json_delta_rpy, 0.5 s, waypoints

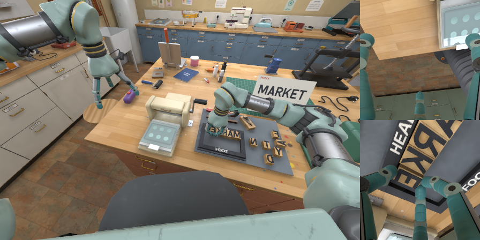R 453 -210 51, 0 1 -100, -94 35 0, 30, tips 0 -48 147, 8 6 147, -9 6 148. L 531 217 264, 0 0 -100, 0 -100 0, 142, tips 0 82 147, 71 -41 147, -71 -41 147. Base. Camera 105 -7 560, 66 -6 -75, -9 -100 0

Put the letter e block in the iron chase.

{"right": {"position": {"x": -1.0, "y": -2.7, "z": -2.9}, "rotation": {"roll": 0.0, "pitch": 0.0, "yaw": -0.1}, "thumb": {"thumb_x": 0.0, "thumb_y": -10.0, "thumb_z": 0.0}, "index": {"index_x": -0.2, "index_y": -2.6, "index_z": -0.5}, "middle": {"middle_x": 0.0, "middle_y": -2.0, "middle_z": -2.0}}, "left": {"position": {"x": -0.1, "y": 0.0, "z": 0.1}}, "base": {"forward": -0.1, "left": -0.1, "turn_left": 0.0}}
